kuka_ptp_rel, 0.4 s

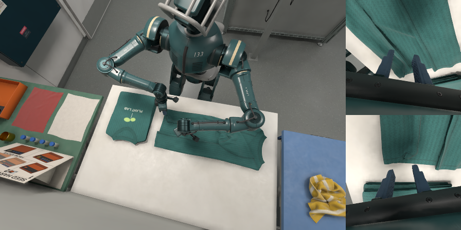R joints 88 29 -107 125 -109 73 -20, 335 -56 899, 12 8 -99, 86 50 15, 36. L joints 87 36 -95 102 97 -84 -57, 410 115 934, -19 -7 -98, 83 -55 -12, 38. Torso joints 416. Base. Camera 657 221 1886, -30 -20 -93, -43 90 -6

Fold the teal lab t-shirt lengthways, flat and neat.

R: PTP_REL {A1 1.03, A2 0.46, A3 -3.88, A4 2.60, A5 -3.76, A6 -3.26, A7 -12.63}
L: PTP_REL {A1 -1.97, A2 -6.20, A3 0.76, A4 -7.93, A5 2.71, A6 -2.02, A7 -11.53}
